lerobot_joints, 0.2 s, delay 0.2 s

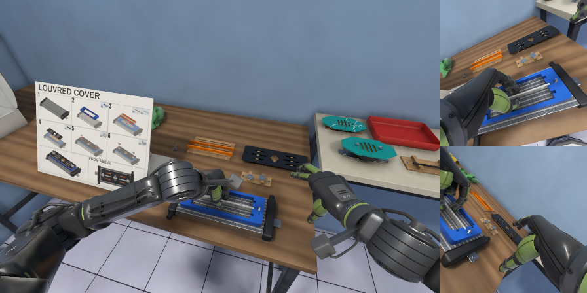R joints 50 53 -64 134 16 -57 58, 460 -87 107, 44 22 -87, 77 41 49, 96, tips 15 -10 124, 24 103 125, 6 104 125, -10 40 66, -21 39 60. L joints 38 41 -48 130 30 -89 73, 433 115 46, 2 -26 -97, -99 -10 0, 11, tips 15 -34 124, 23 -60 125, 7 -60 124, -10 -41 62, -22 -40 56. Torso joints 328. Base. Camera 103 24 527, 73 22 -64, 28 -96 0
{"right_j1.pos": 50.1, "right_j2.pos": 52.5, "right_j3.pos": -64.2, "right_j4.pos": 134.4, "right_j5.pos": 15.6, "right_j6.pos": -57.1, "right_j7.pos": 58.1, "right_grip.pos": 100, "right_thumb_x.pos": 15.1, "right_thumb_y.pos": -10.1, "right_thumb_z.pos": 123.7, "right_index_x.pos": 24.1, "right_index_y.pos": 103.5, "right_index_z.pos": 125.1, "right_middle_x.pos": 6.0, "right_middle_y.pos": 103.6, "right_middle_z.pos": 125.3, "right_ring_x.pos": -10.1, "right_ring_y.pos": 40.1, "right_ring_z.pos": 66.1, "right_little_x.pos": -21.5, "right_little_y.pos": 39.2, "right_little_z.pos": 59.7, "left_j1.pos": 38.4, "left_j2.pos": 40.6, "left_j3.pos": -47.6, "left_j4.pos": 129.8, "left_j5.pos": 30.3, "left_j6.pos": -89.4, "left_j7.pos": 72.6, "left_grip.pos": 12, "left_thumb_x.pos": 14.7, "left_thumb_y.pos": -33.7, "left_thumb_z.pos": 123.9, "left_index_x.pos": 23.4, "left_index_y.pos": -59.9, "left_index_z.pos": 125.0, "left_middle_x.pos": 6.6, "left_middle_y.pos": -60.1, "left_middle_z.pos": 124.4, "left_ring_x.pos": -9.7, "left_ring_y.pos": -41.1, "left_ring_z.pos": 62.4, "left_little_x.pos": -21.8, "left_little_y.pos": -40.4, "left_little_z.pos": 55.7, "t1.pos": 328.4, "forward.pos": 0.0, "left.pos": 0.0, "turn_left.pos": 0.0}

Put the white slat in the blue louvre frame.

{"right_j1.pos": 50.3, "right_j2.pos": 52.5, "right_j3.pos": -64.1, "right_j4.pos": 134.4, "right_j5.pos": 15.8, "right_j6.pos": -57.2, "right_j7.pos": 58.0, "right_grip.pos": 100, "right_thumb_x.pos": 15.2, "right_thumb_y.pos": -10.1, "right_thumb_z.pos": 123.9, "right_index_x.pos": 24.2, "right_index_y.pos": 103.5, "right_index_z.pos": 125.3, "right_middle_x.pos": 6.1, "right_middle_y.pos": 104.2, "right_middle_z.pos": 125.3, "right_ring_x.pos": -10.2, "right_ring_y.pos": 40.2, "right_ring_z.pos": 65.4, "right_little_x.pos": -21.2, "right_little_y.pos": 39.2, "right_little_z.pos": 59.7, "left_j1.pos": 42.2, "left_j2.pos": 41.0, "left_j3.pos": -46.9, "left_j4.pos": 129.3, "left_j5.pos": 34.1, "left_j6.pos": -90.9, "left_j7.pos": 72.4, "left_grip.pos": 13, "left_thumb_x.pos": 14.7, "left_thumb_y.pos": -33.5, "left_thumb_z.pos": 123.9, "left_index_x.pos": 23.4, "left_index_y.pos": -60.0, "left_index_z.pos": 124.9, "left_middle_x.pos": 6.7, "left_middle_y.pos": -62.6, "left_middle_z.pos": 125.5, "left_ring_x.pos": -9.7, "left_ring_y.pos": -41.1, "left_ring_z.pos": 62.6, "left_little_x.pos": -21.7, "left_little_y.pos": -40.4, "left_little_z.pos": 55.7, "t1.pos": 327.5, "forward.pos": 0.0, "left.pos": 0.1, "turn_left.pos": 0.0}
